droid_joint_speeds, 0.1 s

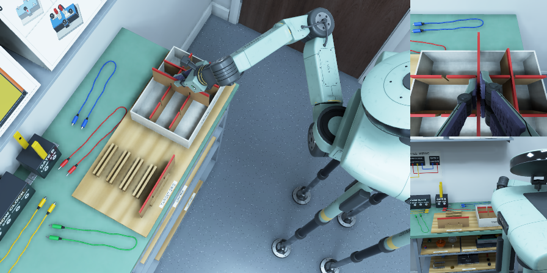R joints 63 106 -70 124 -99 83 69, 737 8 143, 60 -4 -80, -7 -100 0, 3. Torso joints 599. Base. Camera 414 674 1489, 11 -36 -93, -91 -41 5

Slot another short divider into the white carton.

[0.04, -0.02, -0.04, 0.12, -0.12, -0.04, 0.09, 1.00, 0.000, 0.000, 0.000, 0.00]
